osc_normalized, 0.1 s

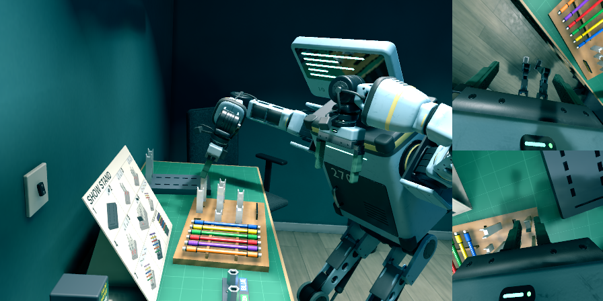R 489 -352 126, 28 -20 -94, -58 -82 1, 26. L 398 169 289, 0 0 -100, 0 -100 0, 110. Base. Camera 1175 856 601, -52 -81 -27, -85 52 6

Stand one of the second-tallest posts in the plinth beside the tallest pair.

[0.001, 0.002, -0.017, 0.000, 0.000, 0.000, 0.52, 0.000, 0.000, 0.000, 0.000, 0.000, 0.000, -1.00, 0.000, 0.000, 0.000]
